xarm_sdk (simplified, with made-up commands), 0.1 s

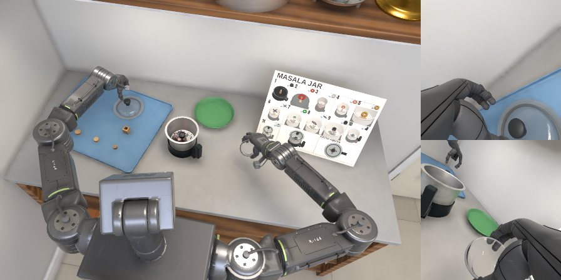R 531 -208 115, 15 23 -96, 82 51 25, 51, tips 12 7 104, 20 72 105, 5 69 105, -8 35 47, -18 35 43. L 711 347 102, 0 0 -100, -100 -7 0, 50, tips 13 -8 105, 20 -70 105, 5 -71 105, -8 -34 55, -18 -33 50. Base. Camera -95 -127 1082, 55 6 -83, 18 -98 5
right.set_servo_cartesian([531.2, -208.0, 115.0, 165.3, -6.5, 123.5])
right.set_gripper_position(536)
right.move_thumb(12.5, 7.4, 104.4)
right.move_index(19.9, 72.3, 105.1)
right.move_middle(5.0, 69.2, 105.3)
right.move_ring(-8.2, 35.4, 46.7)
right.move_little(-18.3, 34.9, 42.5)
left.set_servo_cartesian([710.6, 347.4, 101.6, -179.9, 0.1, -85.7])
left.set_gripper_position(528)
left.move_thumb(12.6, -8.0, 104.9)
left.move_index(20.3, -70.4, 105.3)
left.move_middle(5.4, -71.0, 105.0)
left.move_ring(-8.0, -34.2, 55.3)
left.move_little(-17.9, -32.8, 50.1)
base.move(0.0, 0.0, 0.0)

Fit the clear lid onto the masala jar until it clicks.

right.set_servo_cartesian([504.9, -287.9, 94.4, 168.2, -13.0, 118.0])
right.set_gripper_position(378)
right.move_thumb(13.5, 21.5, 103.3)
right.move_index(19.2, 64.6, 105.1)
right.move_middle(5.0, 61.5, 104.1)
right.move_ring(-8.3, 35.6, 46.5)
right.move_little(-18.1, 34.9, 42.5)
left.set_servo_cartesian([710.6, 347.5, 101.6, -179.9, 0.0, -85.7])
left.set_gripper_position(531)
left.move_thumb(12.7, -7.8, 104.9)
left.move_index(20.3, -70.6, 105.4)
left.move_middle(5.4, -71.1, 105.0)
left.move_ring(-8.0, -34.1, 54.6)
left.move_little(-17.3, -32.7, 49.6)
